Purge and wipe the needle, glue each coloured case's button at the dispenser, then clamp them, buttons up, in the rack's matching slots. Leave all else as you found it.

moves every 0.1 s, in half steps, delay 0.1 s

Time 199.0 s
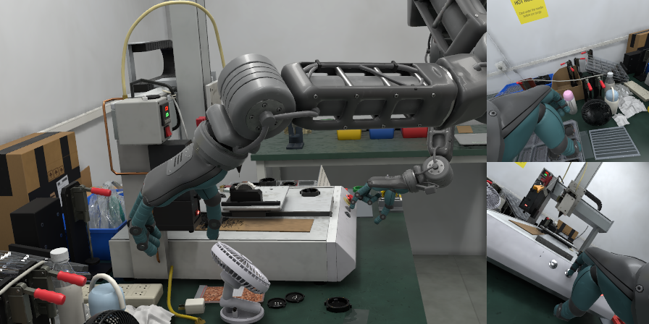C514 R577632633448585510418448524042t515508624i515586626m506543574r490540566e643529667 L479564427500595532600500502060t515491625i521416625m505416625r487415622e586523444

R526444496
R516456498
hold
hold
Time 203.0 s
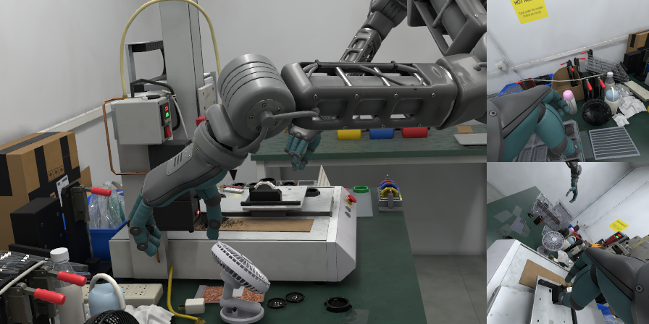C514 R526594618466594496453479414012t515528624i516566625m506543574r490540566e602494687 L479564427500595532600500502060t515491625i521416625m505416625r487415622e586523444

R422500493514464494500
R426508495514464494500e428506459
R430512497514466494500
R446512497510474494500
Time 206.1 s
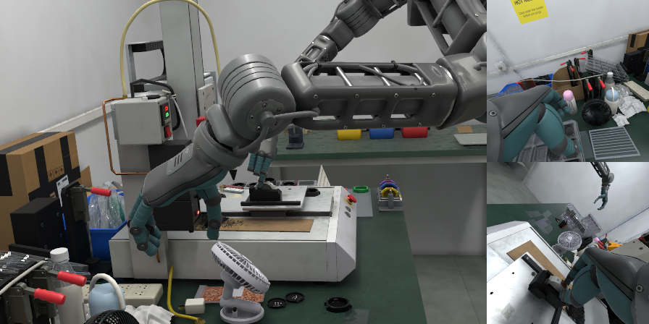C514 R504602617473596498484493401004t515532624i516558626m506543574r490540566e580500672 L479564427500595532600500502060t515491625i521416625m505416625r487415622e586523444

R500494500t501507498i501495498
R500482500m500500497r500500497
R500470502m500500497r500500497
R500462500t500505499m500500497
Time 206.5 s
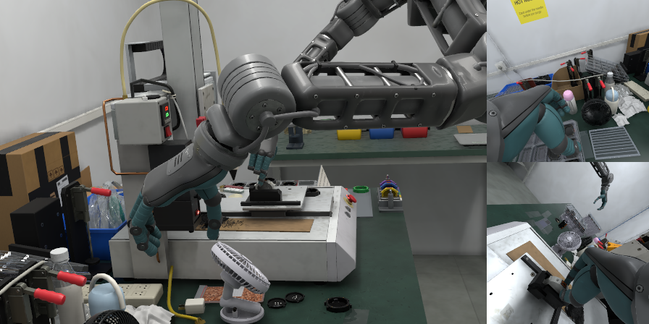C514 R504600617473596498484493401002t515534624i516557625m506543571r490540563e581498673 L479564427500595532600500502060t515491625i521416625m505416625r487415622e586523444

R506460504m500500497r500501498
R520466512500498500500
R544478528500496500500m500501498r500501498
R570490541500492500500
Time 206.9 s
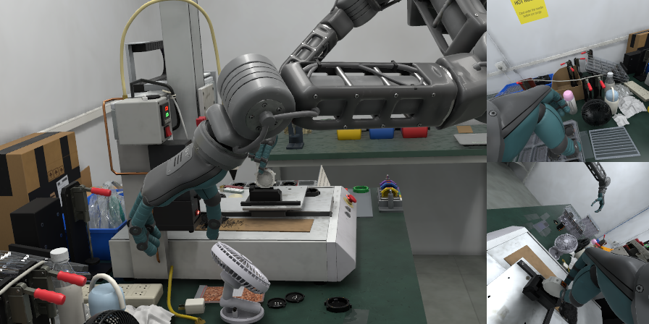C514 R507593619473596498485493401002t515533624i516557625m507544568r490541560e584492678 L479564427500595533600500502060t515491625i521416625m505416625r487415622e586523444

R587498553500490500500
R593502557500490500500
R581502549498492500500
R560502535498494498500
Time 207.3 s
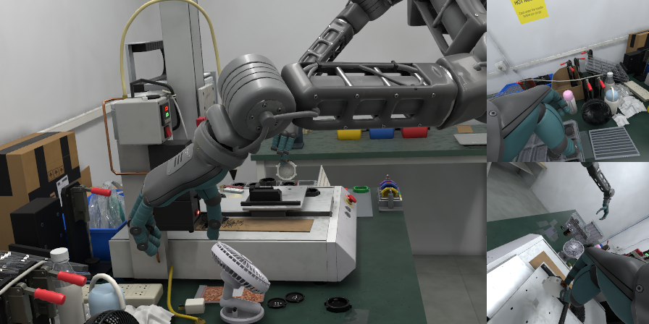C514 R524592629473596496491494401003t515533624i516557625m507545567r490541559e599490687 L479564427500595533600500502060t515491625i521416625m505416625r487415622e586523444

R534502520
R514500508
hold
hold
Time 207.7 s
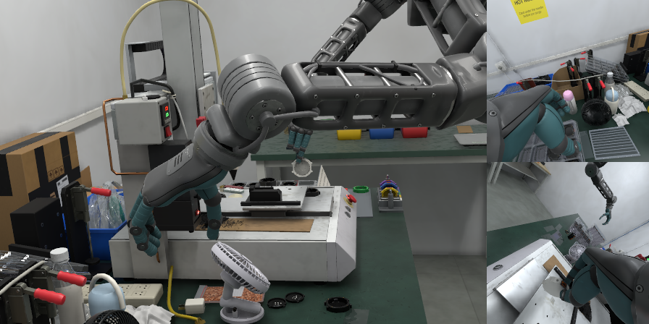C514 R531592633474596495493493400003t515533624i516557625m507545567r490541559e603489689 L479564427500595533600500502060t515491625i521416625m505416625r487415622e586523444

hold
B500497499
B503490497
Rt501505499r500501500 B506480494
B510469491
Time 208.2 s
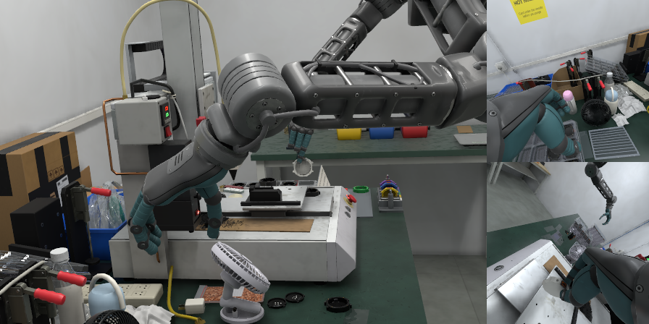C514 R532592635474596495493493401003t515533624i516557625m507545567r490541559e605489693 L479563430500595532600500501060t515491625i521416625m505416625r487415622e586523448

B513458488
B516449486
B519442483
B521438482
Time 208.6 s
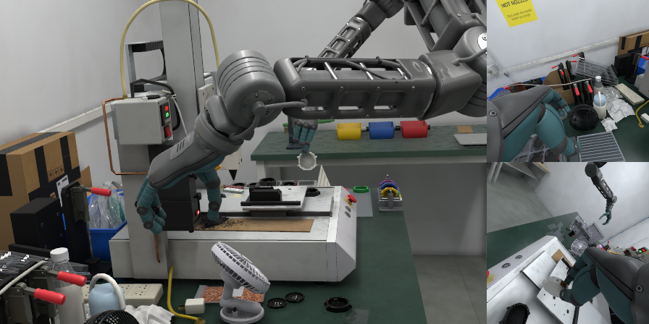C514 R538592656474596496489493401003t515533624i516557625m507545567r490542559e614489713 L478564453501595532600500498060t515491625i521416625m505416625r487415622e585523469

B523435481
B525434481
B526435480
Rt502506498 B525437481
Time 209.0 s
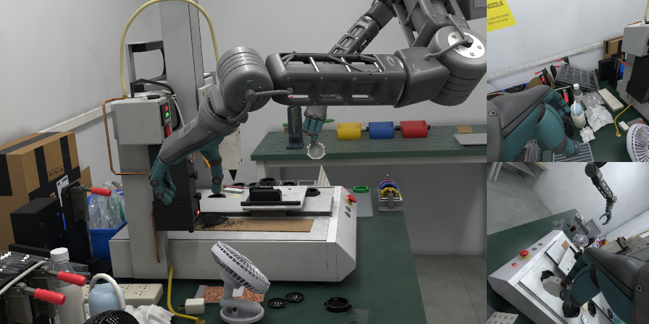C514 R547592688473596498484493402003t515533624i516557625m507545567r490542559e627489741 L476564489503595532600500492060t515491625i521416625m505416625r487415622e584523499

B524442482
B522448484
B520456486
B516465490
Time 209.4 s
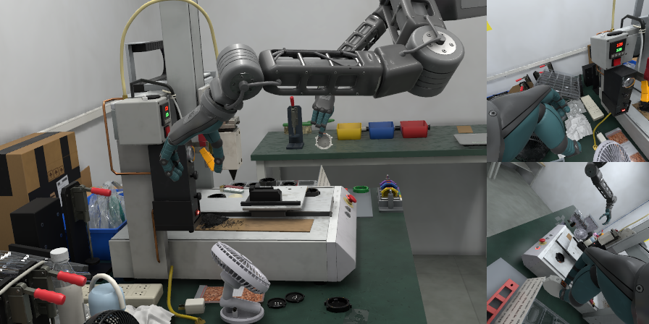C514 R556592717473596499479493403002t517534624i516558625m507545567r490542559e637489764 L475564521504595532599500487060t515491625i521416625m505416625r487415622e583522524

B512475493
R500502496 B507486496
hold
hold
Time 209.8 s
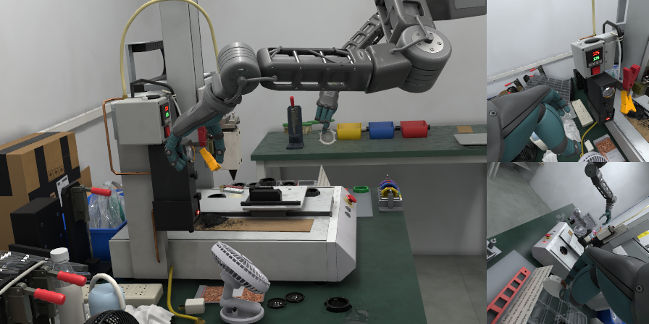C514 R560592728473596499477493403002t517534624i516558625m507545567r490542559e641489771 L475564534505595532599500486060t515491625i521416625m505416625r487415622e583523532

hold
R500500500502500500500
hold
hold
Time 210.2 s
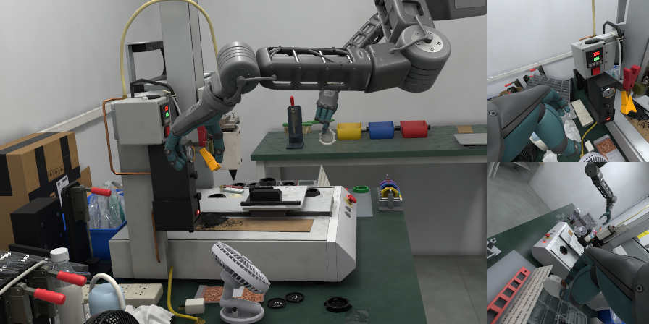C514 R560592727473596500477494403002t517534624i516558625m507545567r490542559e640489771 L475564533505595532599500486060t515491625i521416625m505416625r487415622e583523532

Rt499505499i500495499
hold
hold
hold
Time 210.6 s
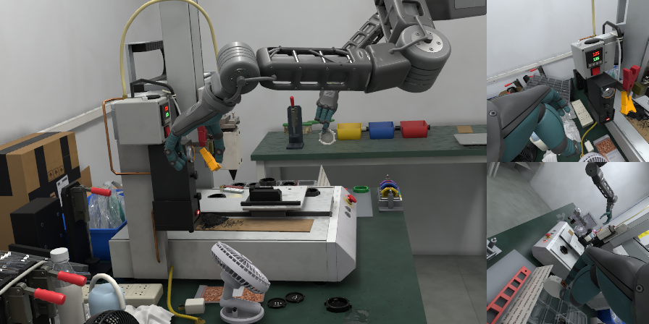C514 R560592727473596500477494403002t515534624i516558626m507544567r490542559e640489771 L475564533505595532599500486060t515491625i521416625m505416625r487415622e583523532

R520512488500500498500
R542526476500498496500
R562540463500498494500
R570546459500498492500
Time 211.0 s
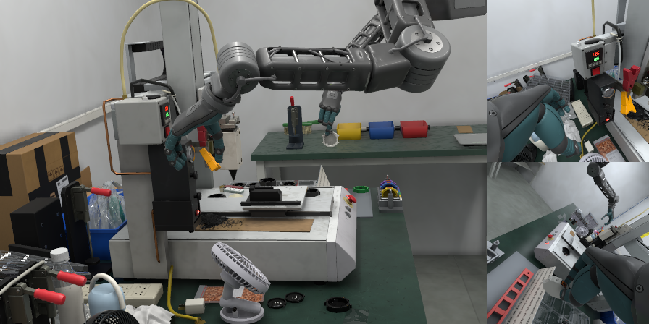C514 R565596724475597500478494403002t515534624i516558626m507544567r490542559e642490771 L475564533505595532599500486060t515491625i521416625m505416625r487415622e583523532

R576548455500498492500
R577548453498498492500
R577548453498498492500
R576548455500498492500
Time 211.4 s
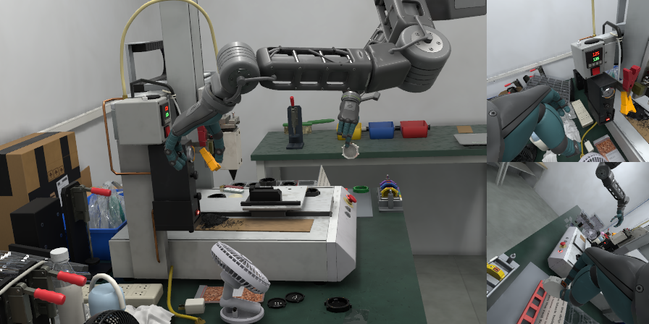C514 R581606715480598499479495402002t515534624i516558626m507544567r490542559e644494770 L475564533505595532599500486060t515491625i521416625m505416625r487415622e583523532

R574548455500498492500
R574550455500498492500
R566554463500498492500
R556558471500498494500
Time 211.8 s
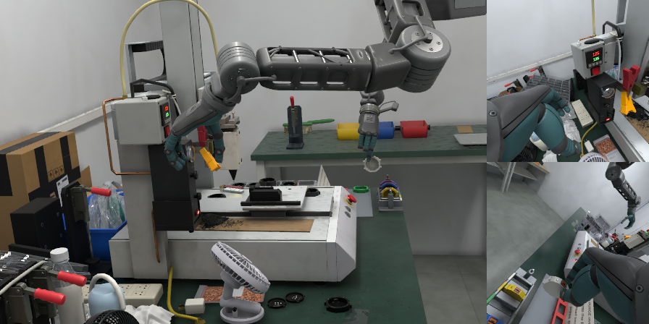C514 R596616705486599499480496402002t515534624i516558626m507544567r490542559e644499768 L475564533505595532599500486060t515491625i521416625m505416625r487415622e583523532

R540562482498498496500
R532564490498500496500
R522554496
R512536498
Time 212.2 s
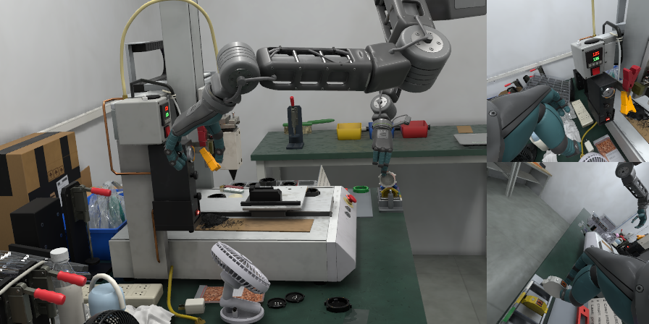C514 R604629702489599497480495402002t515534624i516558626m507544567r490542559e648509764 L475564533505595532599500486060t515491625i521416625m505416625r487415622e583523532

R504518500
hold
hold
hold
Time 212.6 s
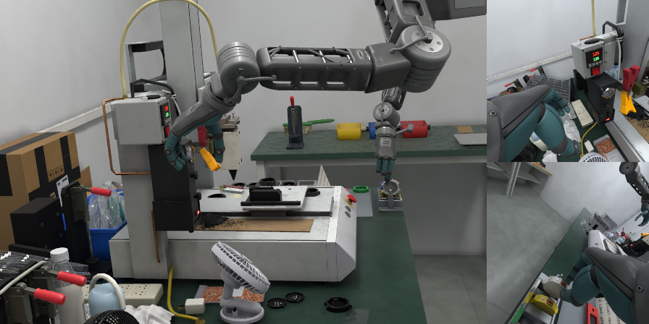C514 R605632702489599498480495402002t515534624i516558626m507544567r490542559e648511763 L475564533505595532599500486060t515491625i521416625m505416625r487415622e583523532

Rt502505498
hold
hold
R500502500500498500500
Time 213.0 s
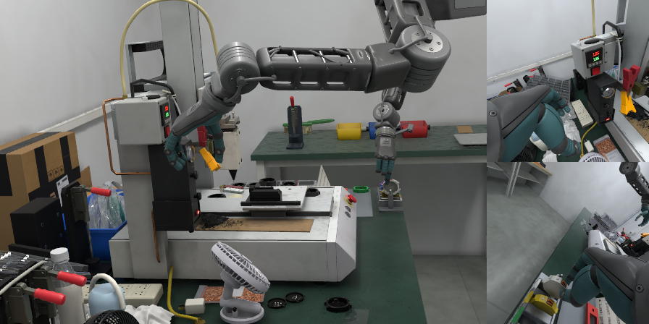C514 R605632702489599498480495402002t516534624i516558626m507544567r490542559e648511763 L475564533505595532599500486060t515491625i521416625m505416625r487415622e583523532

R500506500496494500500
R498508498494494500500
R500510496t500505499
R500510494
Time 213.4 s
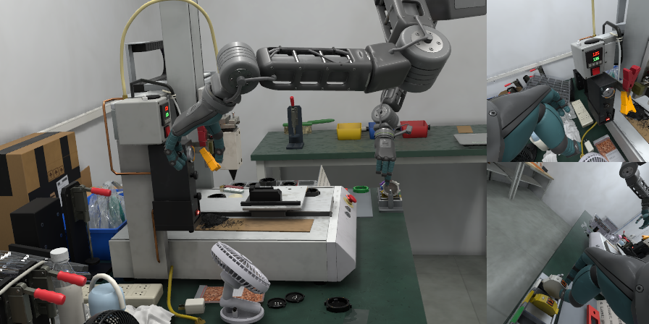C514 R605634701490599495483493402002t517534624i516558626m507544567r490542559e650514761 L475564533505595532599500486060t515491625i521416625m505416625r487415622e583523532

R498510494
R500510494
R500512498
R500512502
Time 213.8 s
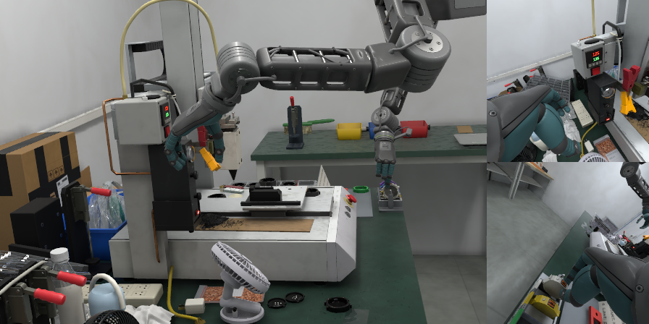C514 R605636700490599495483493402002t516534624i516558626m507544567r490542559e649516760 L475564533505595532599500486060t515491625i521416625m505416625r487415622e583523532

R498510504
R496510504500500504500
R496510502500500506500
R500508500502500510500
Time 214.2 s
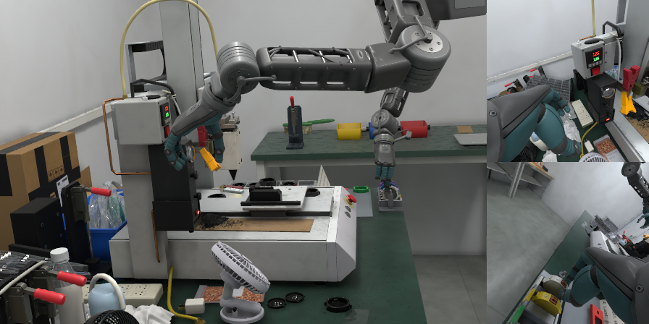C514 R605638701487599495483492402002t516534624i516558626m507544567r490542559e650518758 L475564533505595532599500486060t515491625i521416625m505416625r487415622e583523532

R504508498502500512500
R508508498502500514500
R510510498502500516500
R508508500502500512500
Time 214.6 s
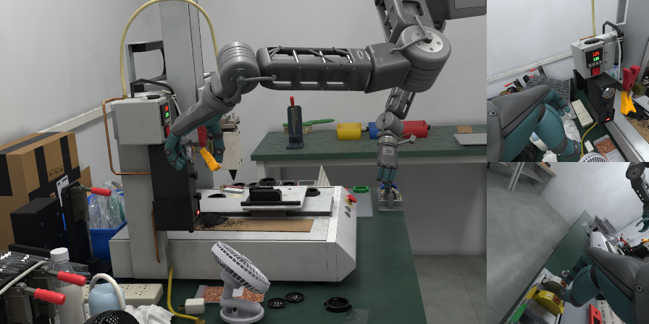C514 R605640701478597496484493402002t516534624i516558626m507544567r490542559e657520757 L475564533505595532599500486060t515491625i521416625m505416625r487415622e583523532

R506504502502500506500
Rt499505499
hold
hold
